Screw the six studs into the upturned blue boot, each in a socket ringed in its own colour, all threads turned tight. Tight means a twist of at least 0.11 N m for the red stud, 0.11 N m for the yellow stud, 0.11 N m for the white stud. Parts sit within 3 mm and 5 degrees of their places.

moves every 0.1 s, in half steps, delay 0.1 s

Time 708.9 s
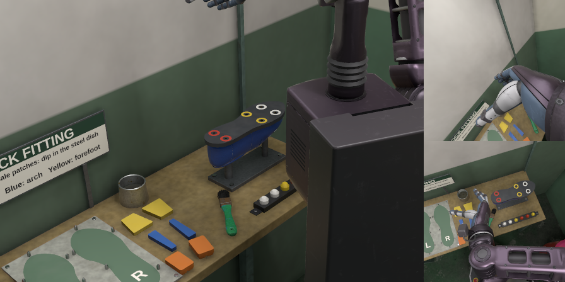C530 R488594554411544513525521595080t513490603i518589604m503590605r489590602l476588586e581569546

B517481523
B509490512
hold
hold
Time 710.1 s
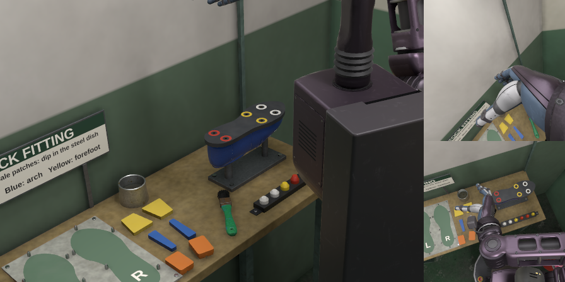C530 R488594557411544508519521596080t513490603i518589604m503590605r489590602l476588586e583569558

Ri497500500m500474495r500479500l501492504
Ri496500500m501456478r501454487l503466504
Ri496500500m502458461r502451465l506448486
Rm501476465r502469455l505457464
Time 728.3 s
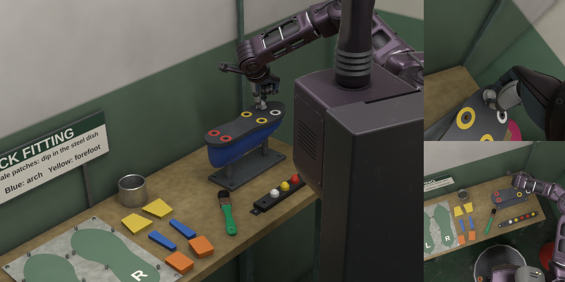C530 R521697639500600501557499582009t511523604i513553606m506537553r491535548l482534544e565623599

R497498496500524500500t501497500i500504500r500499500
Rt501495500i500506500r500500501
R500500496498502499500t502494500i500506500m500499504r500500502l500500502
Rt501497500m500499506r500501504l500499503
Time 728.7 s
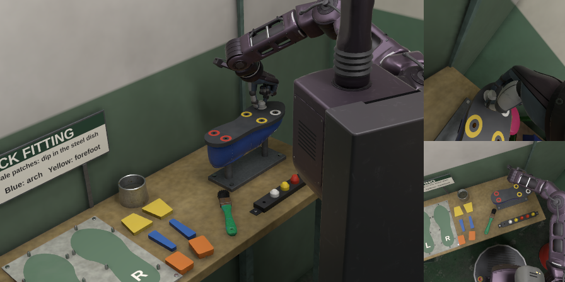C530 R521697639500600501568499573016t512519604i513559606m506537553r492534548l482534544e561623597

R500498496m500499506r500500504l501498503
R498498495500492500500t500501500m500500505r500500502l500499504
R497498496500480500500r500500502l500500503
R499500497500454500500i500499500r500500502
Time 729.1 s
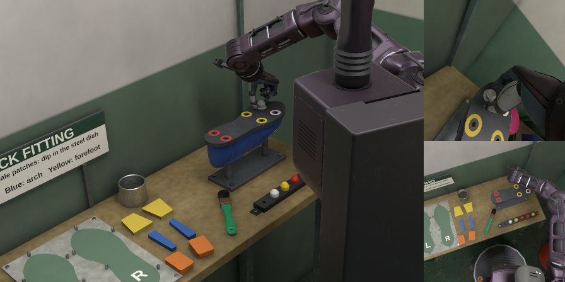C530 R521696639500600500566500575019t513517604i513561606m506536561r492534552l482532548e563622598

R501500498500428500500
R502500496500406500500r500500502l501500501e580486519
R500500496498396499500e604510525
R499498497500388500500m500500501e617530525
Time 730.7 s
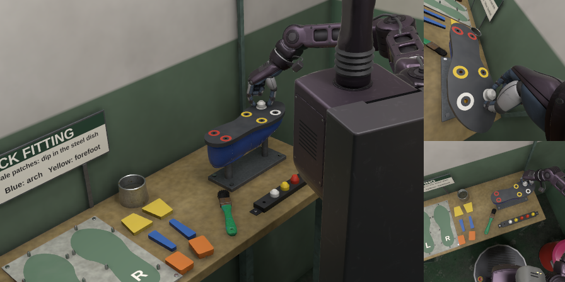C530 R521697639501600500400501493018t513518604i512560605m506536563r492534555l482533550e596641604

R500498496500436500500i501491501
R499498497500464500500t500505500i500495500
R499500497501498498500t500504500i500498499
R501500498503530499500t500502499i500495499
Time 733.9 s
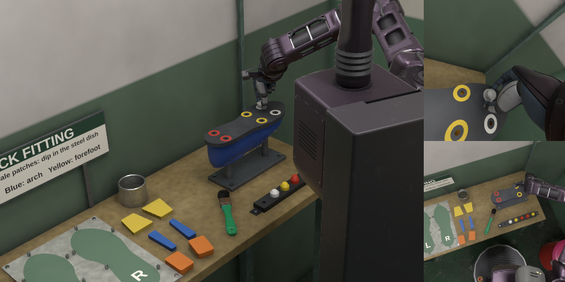C530 R521697639501600500468501595019t513518604i513562605m505536561r492534554l482532549e588623603

R499500497500406500500r500500501
R500500500502418501500
R499500502502424501500
R498498499500424500500
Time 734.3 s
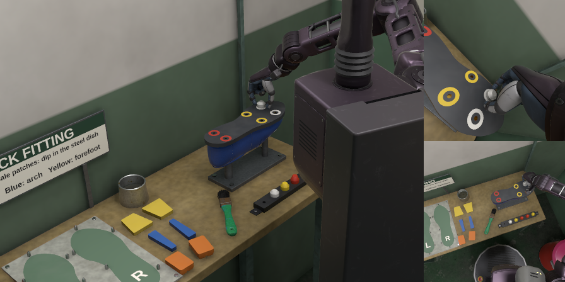C530 R521697639501600500417501556018t513518604i512561605m505537562r492534555l482532550e598626603

R499498497500420500500
R499498497500414500500
R499500497500410500500
R497500496500408500500e432540502
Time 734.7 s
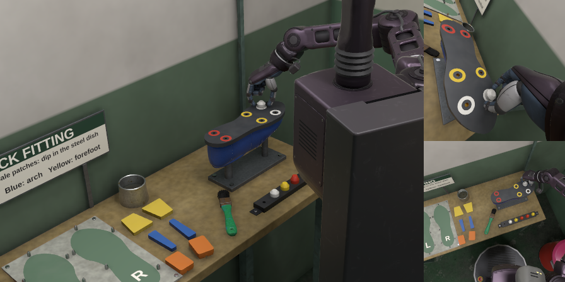C530 R522697639501600500400501498018t513518604i513561605m505537562r492534555l482532550e596641604

R498500495499418502500t500509500i500491500
R497498496502440501500t500504500i500496500
R499498497502464501500t500508499i501492498m500500498r500500498l501501498e454500498
Rt501511497i502490497m500500497
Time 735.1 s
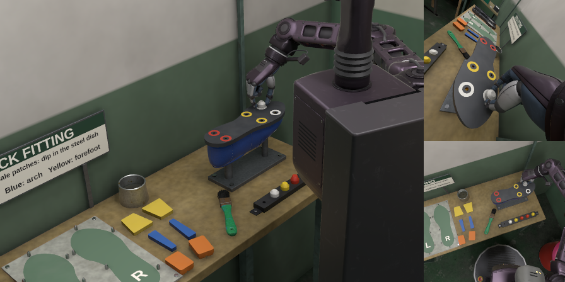C530 R521697639500600500412500453011t513522604i513556605m505537562r492534555l482532550e585645604

Rr500500497
R499498497501500498500i501491498m500500497l501500498
Rr500500498
R499498497501502498500m500500497r500500498l500500498
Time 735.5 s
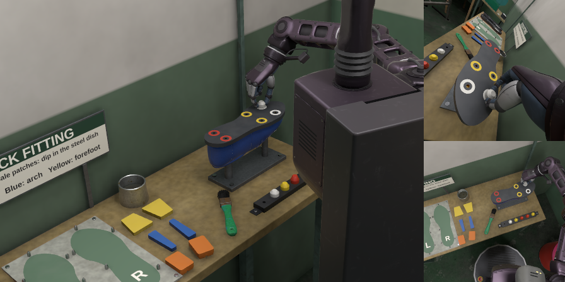C530 R521697639499600500415500447009t513524604i513554605m505537559r492534553l483533547e582644604

R499498497500514500500r500500498l500500498
R499498497500530500500m500500497r500500498
R499498497500554500500
R501500498501576498500m500500498r500500498l500501498
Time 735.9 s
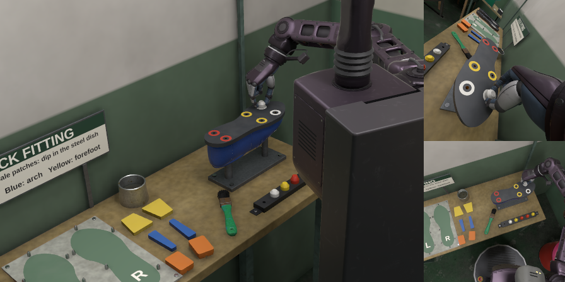C530 R521697639500600500409500459009t513524604i513554605m505537555r492534550l482533545e589643604

R499498497502588501500
R499498497502590501500e547436494
R499500497500584500500m500501499r499501499l500501499
R499500497500576500500
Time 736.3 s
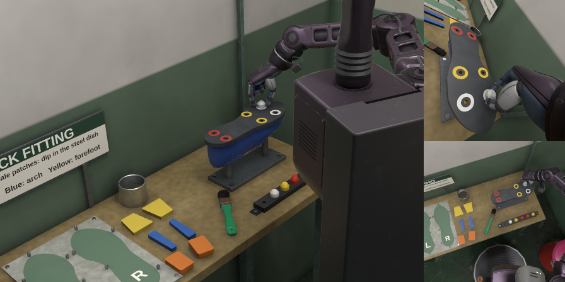C530 R521697639501600501401501510009t512524604i513554605m505537554r492534548l482534543e598637604

R499500497499572502500e484434492
R500498496499570502500e485460495
R500500496499576502500t502509498r500501499e495504502
R499500497500588500500
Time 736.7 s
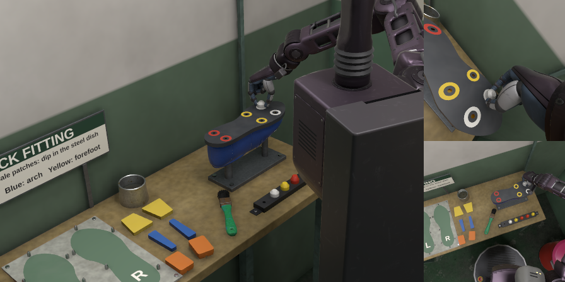C530 R521697639500600500418500557009t512524604i513554605m505538553r491535548l482535543e596624603

R498498499500602500500
R498498499500612500500
R498498499502616501500e420502499
R499500497501616498500e396484489
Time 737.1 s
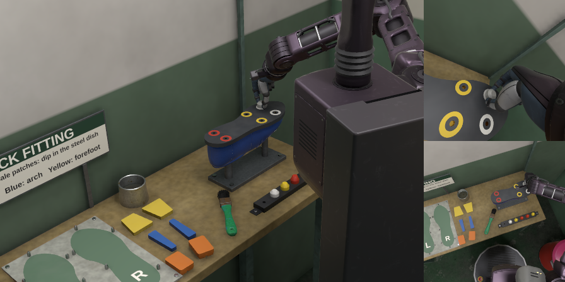C530 R521697639500600499469500595009t512524604i513555605m505538553r491535547l482535543e590626603

R499500497501614498500t502511498i501489497r500501500e385476479
R497498496501606498500e394486475
R497498496500588500500t501506499i501495499e412494474
R500498496498562499500t500500499i501500500r500499500
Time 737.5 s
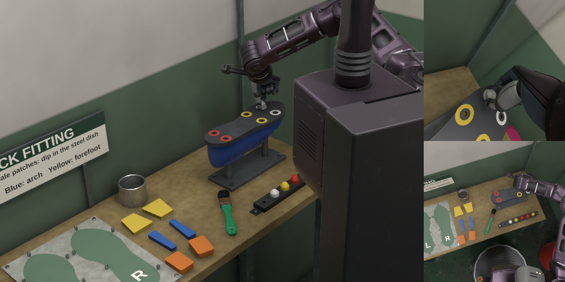C530 R521697639500600501543500590009t512524604i513554605m505538553r492536547l482535543e570623600

Rt500498500i500502500e464496487
R497500496498498499500t501496500i500504500
R499498497500464500500
R500500496500432500500
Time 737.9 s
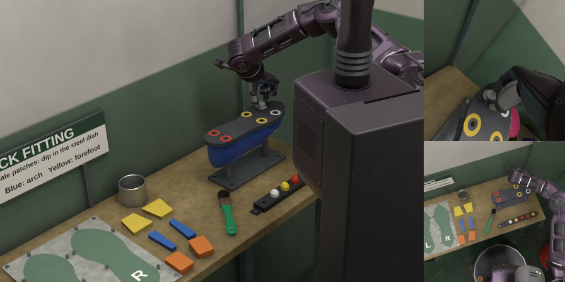C530 R521697639500600500562500579014t512521604i513557605m505538553r492535547l482535543e564621598

R502500496500408500500t500498500i500502500m500499503r500500501l500499501e580486519
R501500498500394500500m500500505r500499505l500498504e603510526
R499498497500388500500i500502500m500500505e619530525
R499498497500388500500m500500504
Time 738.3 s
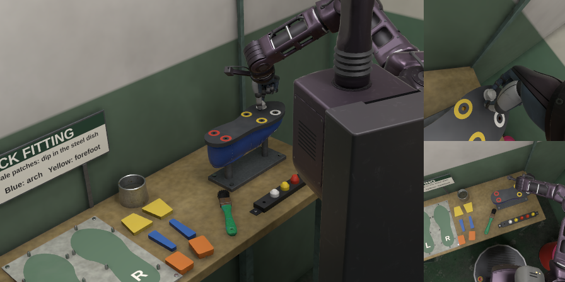C530 R521697639500600500503500600017t512519604i513560605m505537556r492534550l482533545e582622602

R499498497500390500500r500500502
R499498497500394500500m500499503r500500502l501500501e568518502
R499500497500404500500t500499500
R500500500499416502500m500500502r500500502l500500501
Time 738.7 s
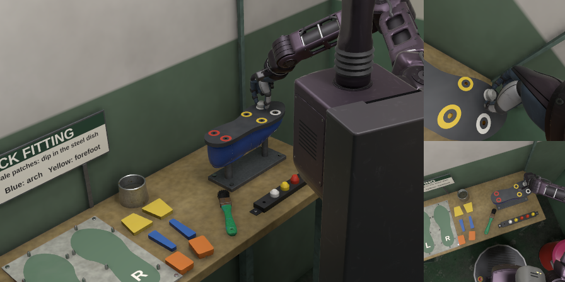C530 R521697638501600500440501580017t512519604i513561605m505537560r492534553l482533547e594624603

R499500502499424502500l500500501
R497498501500426500500l500500501
R498498499500422500500i499500500l500500501
R500500496500416500500l500500501
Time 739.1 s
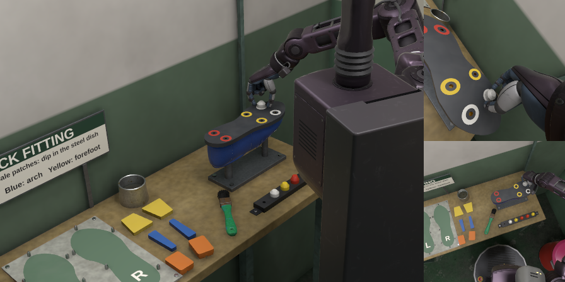C530 R521697639501600500407501538018t512518604i513561605m505537562r492534555l482533548e599630604

R500500496502410501500r500500501l500500502
R497498496502408501500m500500501
R497498496500414500500t500505500i500495500e421524501
R497500496500434500500
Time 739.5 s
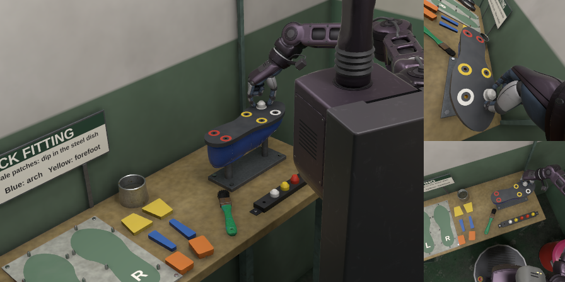C530 R521697639500600500404500472018t512518604i512561605m505536562r492534556l482533550e589644604

R497498496500456500500i500495500
Rt500504500i500495500
Rt500499500i500495500
R501500498t501504499i501497499m500500499r500500499l500500499
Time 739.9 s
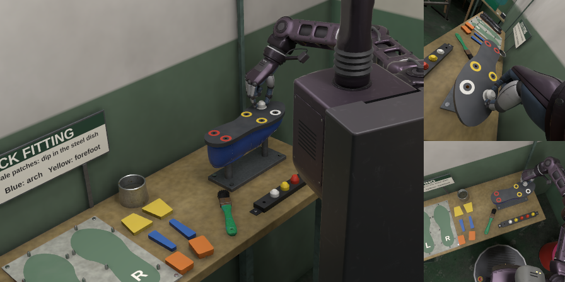C530 R521697639500600500415499448011t512522605i512555605m506536562r492534556l482533550e582645604

Rt501508498i501493498m500500498r500500498l500500498
Rt501512497i502490497m500500497r500500497l501500498
Rm500500497l501501498
Rt501512497i502489496m500500497r500500498l501501498
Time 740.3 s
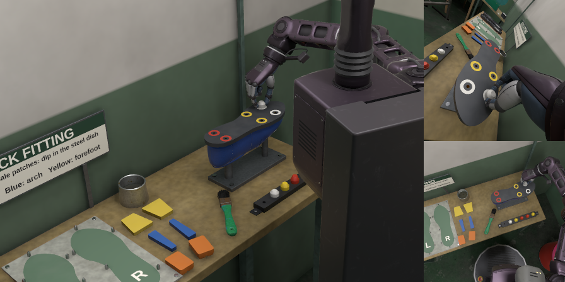C530 R521697639500600500415500448009t513523604i513554605m506537560r492534553l482533548e582645604

R501498498m500500497r500500498l500500498
Rr500500498l500500498
Ri501489497m500500497r500500498l500500498
hold
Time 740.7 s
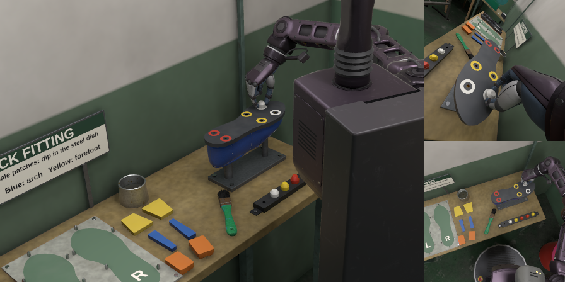C530 R521697639500600500415500448009t513524604i513554605m506537557r492534551l482534546e582645604

Rt500510498m500500498r500500498l500500498
hold
R499498497500508500500i502488496m500501498r500501498l500501499
R499500497500522500500
R501500498502546501500e558486504
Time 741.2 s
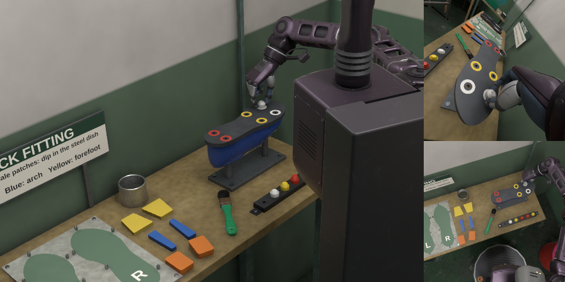C530 R521697639500600500413500451009t512524604i513554605m506537554r492535548l482534544e585645604

R501498498502570501500
R501498498500586500500t502510497i502489497r499501499l500501499
R501500498500592500500e554444495
R499500497500588500500
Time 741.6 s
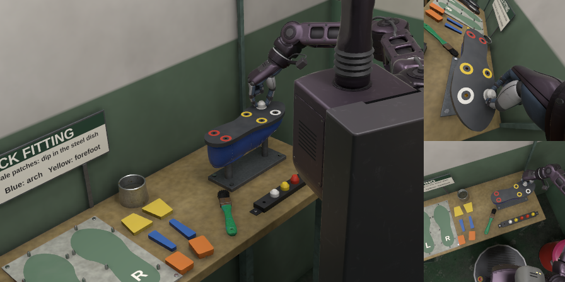C530 R521697639501600500401501489009t512525604i513554605m506538553r492535548l482535543e596641604

R499500497502580501500
R499500497500574500500e487426491
R500500496499568502500e486450493
R500500496499570502500e494492499
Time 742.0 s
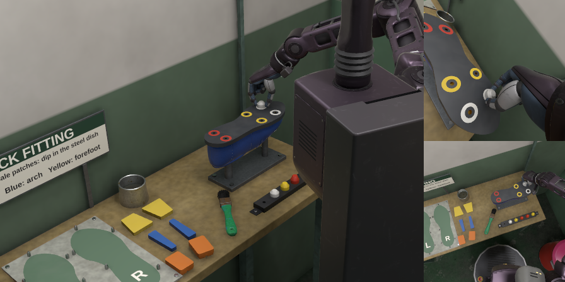C530 R521697639501600501410501544009t512524604i514554605m506538553r491536547l482535543e597626603

R500500496500584500500e494520504
R501500498500600500500
R501498498502610501500
R499498497501614498500e424500500
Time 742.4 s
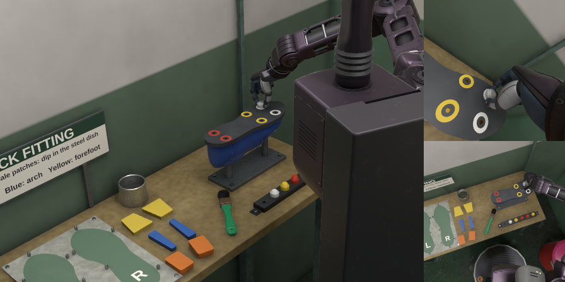C530 R522697639500600500455500589009t512525604i514555605m506538553r491536547l482535543e592627604

R499500497501614498500e401486493
R499500497500612500500e386470482
R499498497502606501500e392476475
R499498497500594500500t501507498i500493498e406490474
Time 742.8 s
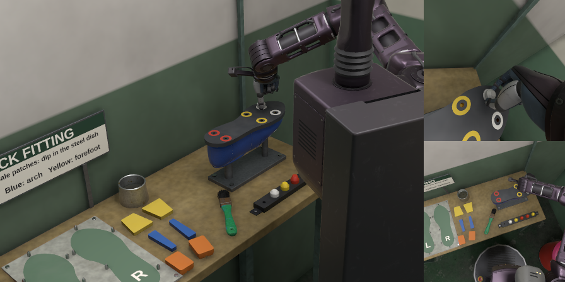C530 R522697639500600500521500598009t513524604i514554605m506538553r491536547l482535543e577624602

R499498497500568500500t500502500i500499500e432500480
R499498497500540500500t500499500i500502500
R500498496501504498500t501497500i501504500e487492494
R499500497501472498500t501496500i501504500e512482499
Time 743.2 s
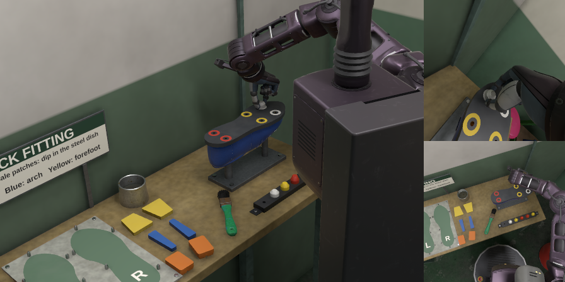C530 R521697639500600500566500575011t512523604i514555605m506538553r491536547l482535543e563623598

R501498498500438500500i500503500
R501500498500414500500i499502500m500499504r500498502l500499501e572484518
R501500498500398500500t500498500i499502500m500499505r500498503l501498502e599504525
R499500497500390500500m500500505r500499505l500499503e616528526
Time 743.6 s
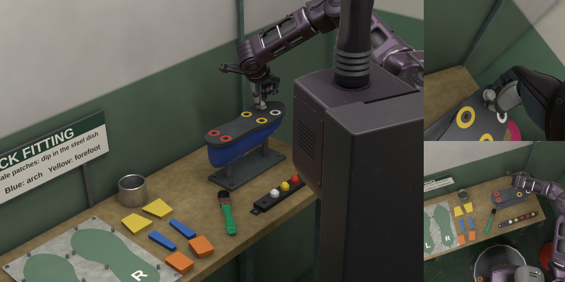C530 R522697639500600500536500593016t513519604i514559605m506537554r491535547l482535543e570619599

R499498497500386500500m500500504l500499504
R499498497500388500500
R497498496499394502500r500500502l501499502e574520503
R499500497497400501500m500500502l501499502
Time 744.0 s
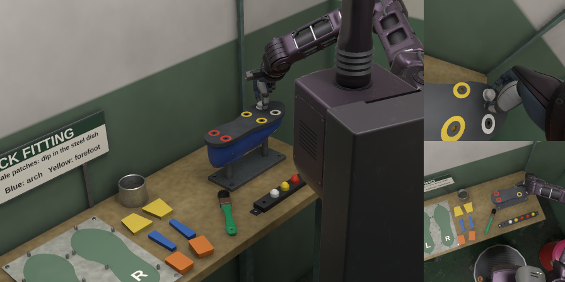C530 R522697639501600500461500592018t513518604i513560605m506537560r491534552l481533547e590623603

R500500500500412500500r500500502l500500501
R500500500502422501500l500500501
R498500499500426500500i499500500l500500501
R498498499500424500500
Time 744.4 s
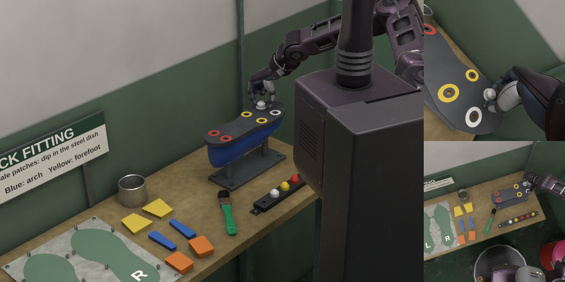C530 R522697639501600500415501552018t513518604i513561605m506537562r491534554l482533549e598627603

R499498497499418502500
R499500497499410502500
R497500496500408500500
R496500496502410501500t500504500i500495500m499500501r500500501e426526501
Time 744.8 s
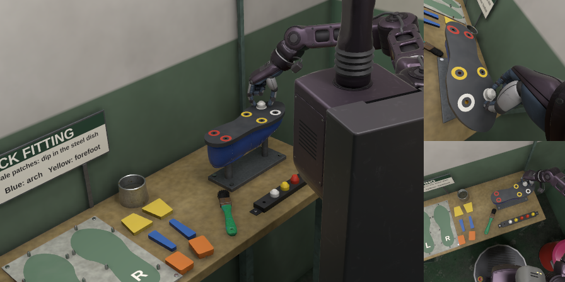C530 R522697639500600500400500499018t513518604i512561605m506537562r491534555l482533549e598640604

R498498495502426501500t500505500
R500498496502448501500i501495500m500500501
R499498497501474498500t500504500i501495500
R499500497501490498500t500504500i501495500
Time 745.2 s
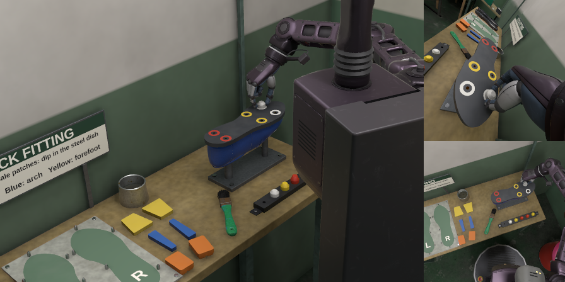C530 R521697639499600500414499449011t513522604i513556605m505536562r491534556l482533550e583645604

Rt500501500i500498500
Rt500506498i500494498m500500499r500500499
Rt500510497i501490496m500500497r500500497l501500498
R501500498500506500500t501511497i502489496
R501498498500518500500t501511497i502488496m500500497
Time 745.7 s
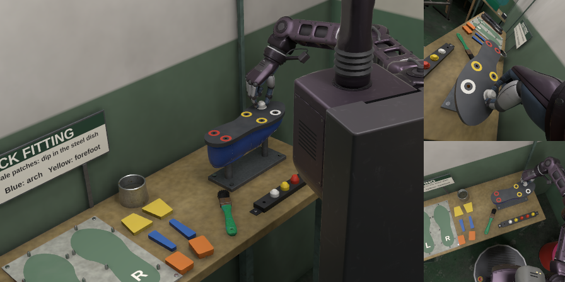C530 R521697639500600500415500448009t513524604i513554605m506537561r491534554l482533548e583645604

R500498500500540500500i502488497m500500497r500500498l501500498
R500498500501564498500r500500498
R501498498502582501500m500500497r500500498l500500498e575462501
R501498498502590501500
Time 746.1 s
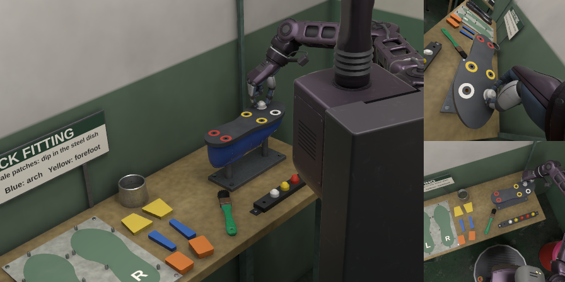C530 R521697639501600500405501470008t513524604i513554605m506537558r491534552l483533546e591643604

R501498498500590500500m500500497r500500498l500500498
R499500497500582500500
R499500497502576501500
R501500498502570501500m500501498r500501498l500501499e481440493
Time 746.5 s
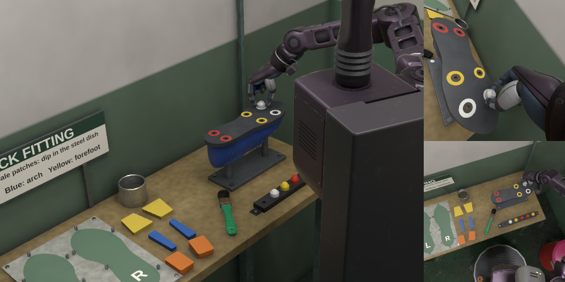C530 R521697639501600500406501535008t512524604i514554605m506537554r492534549l482533544e598627603

R502500496499568502500t502508498i501490497e490478497
R501500498499580502500t502510498i501489497e496514503
R501500498500596500500i501488496r500501499l500501499
R501500498500608500500
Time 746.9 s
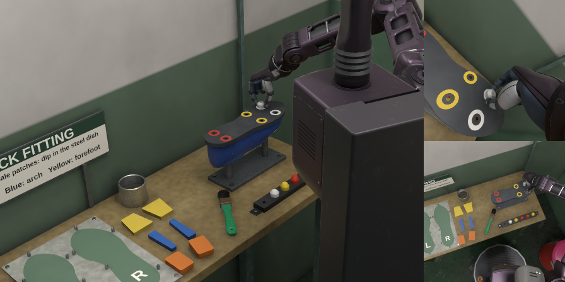C530 R521697639500600500436500576009t513525604i513555605m506538553r492535548l482534543e595626603

R499500497500612500500r500501499e432506502
R499498497500614500500e411494496
R499500497501612498500t501509497i501490497l500501500e392476484
R499498497501610498500t500505499i500494499e389474476
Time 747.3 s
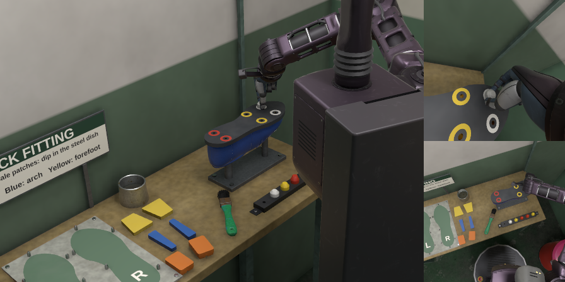C530 R521697639500600499506501600009t514524604i513554605m506538552r492536547l482535543e579625602

R499498497501600498500t500503499i500496499m500500501r500500501l500500501e395486473
R500498496502576501500t500502500i500498500r500500501l500499500e426498479
R500498496502548501500t501500500i500501500m500500499r500500499e451496482
R500498496500514500500t500498500i500503500m500500499r500500499
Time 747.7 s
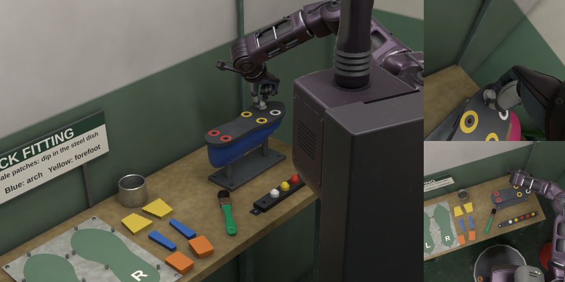C530 R521697639500600500560500580010t513523604i513555605m506538553r492536548l481535543e565623599

R499498497501482498500t500496500i500505500
R500500500500448500500t500496500
R501500498500420500500t500496500m500499503r500500501l501500501
R501500498498400499500t500498500m500499506r500498503l501499504e590494522
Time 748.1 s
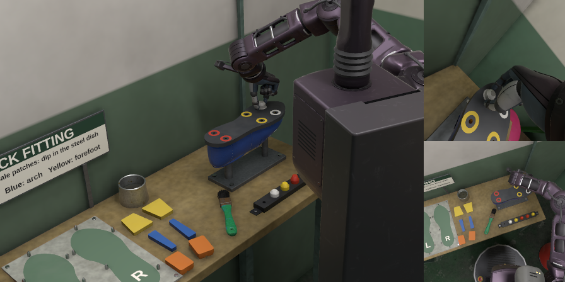C530 R521697639500600500548500588017t513519605i513560605m506538552r492536547l481534543e569619599

R500500496500392500500r500499505e610518525
R499498497500388500500e616532522
R499498497500386500500r500500502
R498500499500392500500m500500501r500500501l500500501
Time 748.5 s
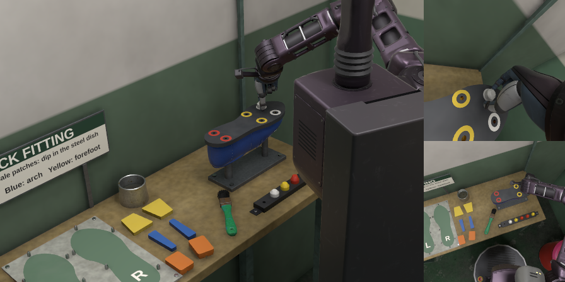C530 R522697639501600500485500599018t513518605i513560605m506537558r492534551l482533546e585622602

R499500497499398502500m500500502r500500502l500500501e562520502
R499500497499408502500l500500501
R498500499499420502500l500500501
R497500501500424500500
